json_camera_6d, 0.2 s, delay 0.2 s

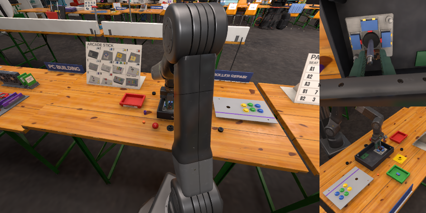R 60 0 784, 0 74 67, 98 12 -13, 27. Base. Camera 569, 0 -74 -67
{"arm": {"position": [0.060, 0.000, 0.784], "rotation": [0.176, -0.659, 0.731, 0.984, 0.117, -0.132], "gripper": 0.027}, "base": [0.000, 0.000, 0.000]}

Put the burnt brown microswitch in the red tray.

{"arm": {"position": [0.059, -0.044, 0.744], "rotation": [0.176, -0.660, 0.731, 0.984, 0.116, -0.132], "gripper": 0.018}, "base": [0.000, 0.000, 0.000]}
